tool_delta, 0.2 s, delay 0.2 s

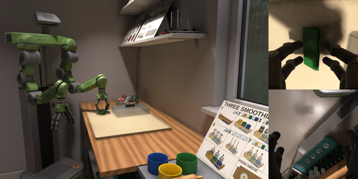R -476 443 1315, 0 100 0, 45 0 89, 126, tips 18 -74 147, 18 74 147, -18 74 147, -18 -74 147. L -274 441 1693, -1 100 0, 97 1 26, 41, tips 18 29 147, 18 -29 147, -18 -29 146, -18 29 147. Base. Camera 480, 0 16 99, 100 1 0

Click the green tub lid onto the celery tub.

R500500500500500500500t500500500i500500500m500500500r500500500 L500492512499500500499t500500500i500500500m500500500r500501500 B500500500
